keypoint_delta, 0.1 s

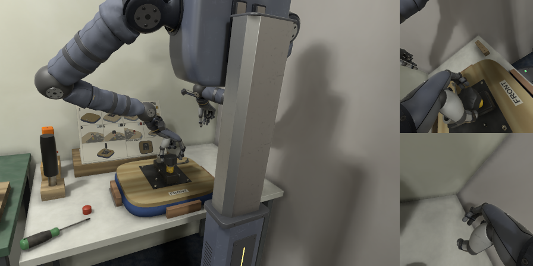R 51 368 1287, 0 100 0, 45 0 89, 41, tips 15 19 124, 24 75 125, 6 75 125, -10 40 66, -22 39 59. L -82 422 927, 0 100 -1, -85 0 -52, 62, tips 15 -8 125, 24 -85 126, 6 -85 125, -10 -40 66, -22 -39 60. Base. Camera 589, 3 31 95, 100 -8 0

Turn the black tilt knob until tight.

R500500499502499505498499497t500501500m500500500r500500499l500500500 L500500499525500482475500523t500500500i500499500m500500500r500500500l500500500 B500500500
